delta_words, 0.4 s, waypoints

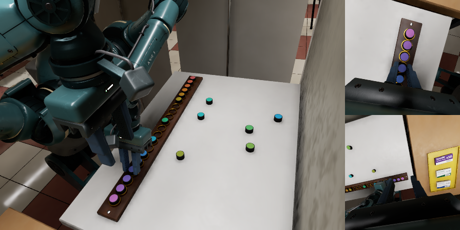R -117 252 249, 0 100 0, -40 0 -92, 44. L -172 494 398, -10 96 -24, -92 0 40, 22. Base. Camera 532, -8 63 77, 99 12 0

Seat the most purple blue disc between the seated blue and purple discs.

R right 0 L down 3 near 1 close 7 B500500500
